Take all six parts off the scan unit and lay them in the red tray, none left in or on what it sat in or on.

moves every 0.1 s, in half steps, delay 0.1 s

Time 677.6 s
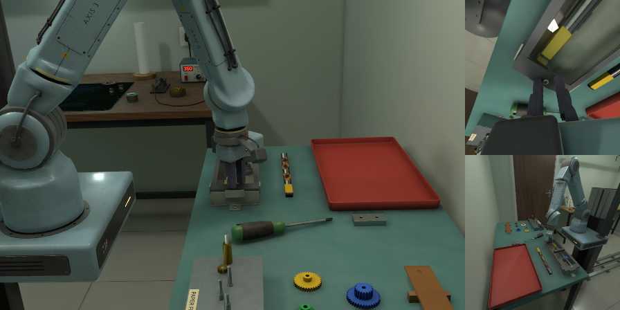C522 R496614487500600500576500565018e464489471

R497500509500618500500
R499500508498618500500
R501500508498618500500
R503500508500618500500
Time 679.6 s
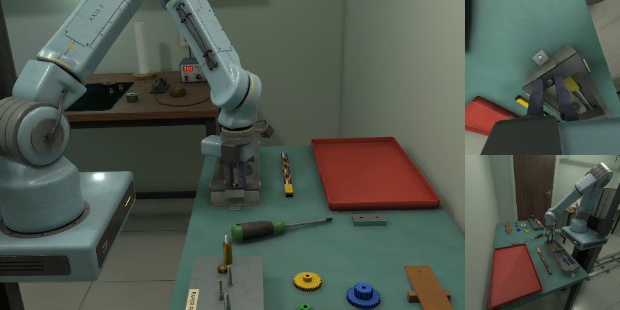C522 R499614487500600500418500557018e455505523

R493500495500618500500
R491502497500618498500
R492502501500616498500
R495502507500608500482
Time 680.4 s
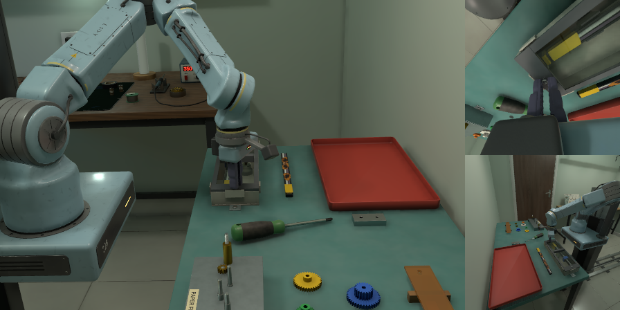C522 R497614487500600500545500589008e451522541

hold
R500500500500494500500
R500500500500454502500
R502500500500408502500
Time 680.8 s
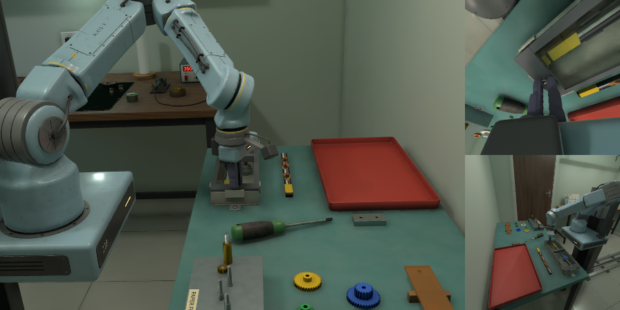C522 R497614487501600500544500590008e451522541

R504500499500386502500
R504500499500380502500
R504500499500380502500e508454452
R504500497498380500500
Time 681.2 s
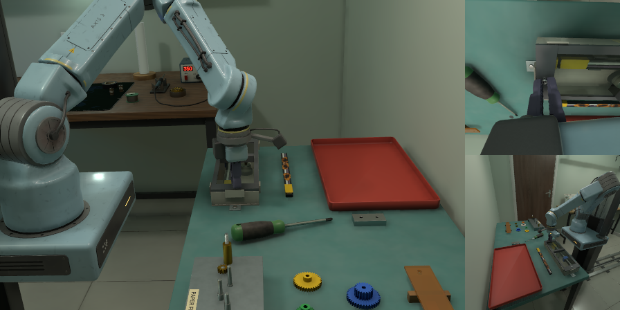C522 R497614488500600501469500595008e452512532

R504500497498380500500
R504500497498380500500
R504500497498378500500
R504500497498378500500
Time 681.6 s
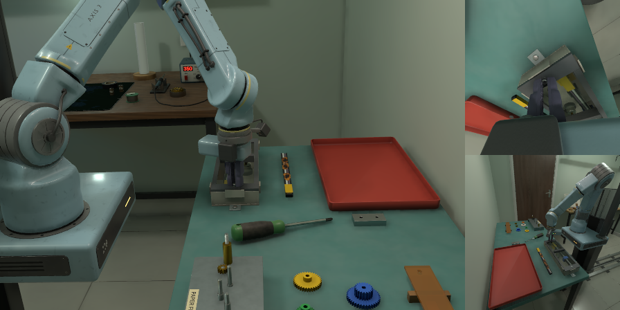C522 R498614489500600501407500536008e454502521

R505500495498378500500
R505500495498378498500
R505500495498380498500
R508500497500380498500e512482453
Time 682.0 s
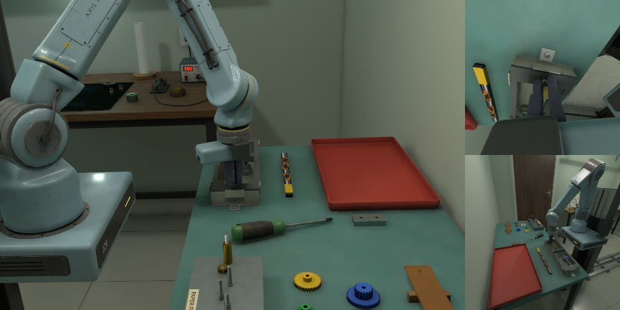C522 R497614490499600501414500449008e456495508

R508500497500378498500
R508500497499380496500
R508500497499378496500
R510500498501378496500
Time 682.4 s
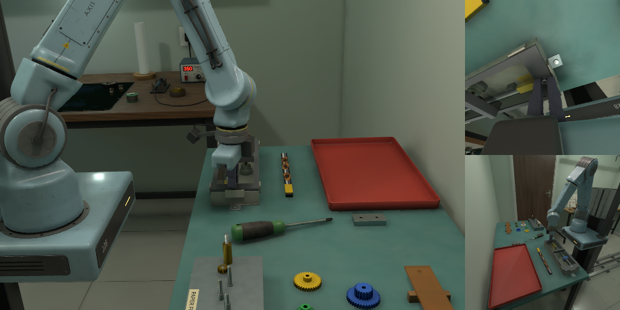C522 R496614490498600500485500401008e458492498

R510500498502378498500
R510500498501378496500
R510500500501378496500
R508500501504380497500
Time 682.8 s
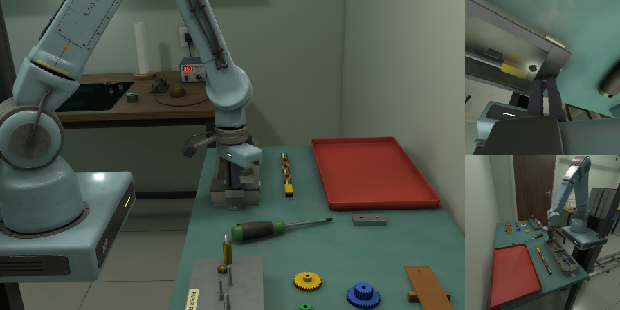C522 R495614489498600499568501427007e460490488

R508500501504380497500e509498460
R509500503504378497500
R509500503502378498500
R509500503502378500500
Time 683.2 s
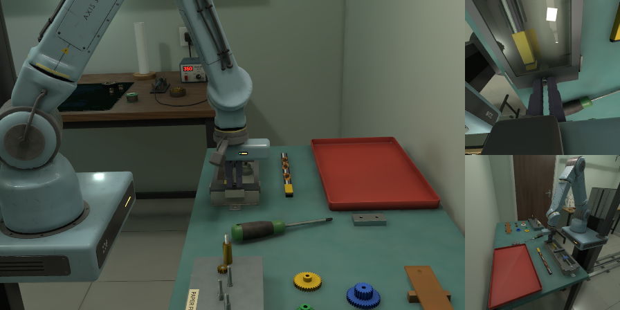C522 R496614488499600499600501507007e462489479

R507498503504380499500
R507498503504380499500
R507498503502378500500
R505498503502386500510e510506464
